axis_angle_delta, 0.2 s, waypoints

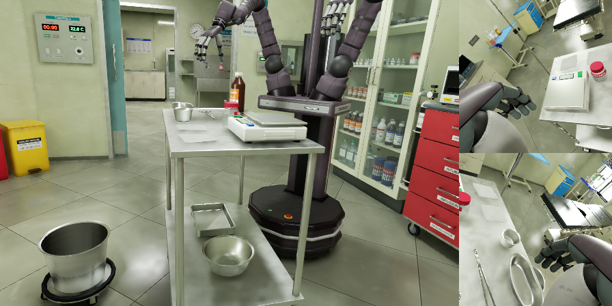R 579 -231 1108, 0 0 -100, 100 0 0, 114, tips 15 -24 137, 21 109 141, 4 109 141, -13 110 136, -28 111 118. L 551 302 1198, 0 0 -100, -100 0 0, 114, tips 15 24 137, 21 -109 141, 4 -109 141, -13 -110 136, -28 -111 118. Camera 1674 704 1074, -77 -57 -28, -61 79 4

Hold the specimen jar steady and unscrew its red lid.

right position: 1.2 0.9 -0.6; gripper: 9.4; thumb: 0.0 1.3 0.2; index: 0.0 -1.2 0.0; middle: 0.0 -1.2 0.0; ring: 0.0 -1.2 0.0; little: 0.1 -1.3 0.2
left position: 1.5 -1.4 -0.7; gripper: 9.4; thumb: 0.0 -1.3 0.2; index: 0.0 1.2 0.0; middle: 0.0 1.2 0.0; ring: 0.0 1.2 0.0; little: 0.1 1.3 0.2
